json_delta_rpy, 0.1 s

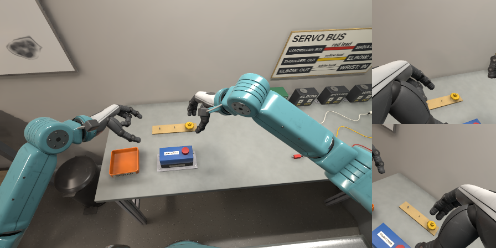R 467 -65 1013, -5 30 -95, 98 18 0, 55, tips 15 12 124, 21 82 125, 4 83 125. L 462 112 1008, 1 -71 -71, -100 0 0, 50, tips 15 -2 124, 15 -91 125, 6 -44 75. Base. Camera 115 -6 1448, 62 -5 -79, -9 -100 0

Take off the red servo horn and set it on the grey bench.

{"right": {"position": {"x": -0.1, "y": 0.3, "z": -2.2}}, "left": {"position": {"x": 0.0, "y": 0.0, "z": -3.0}}}
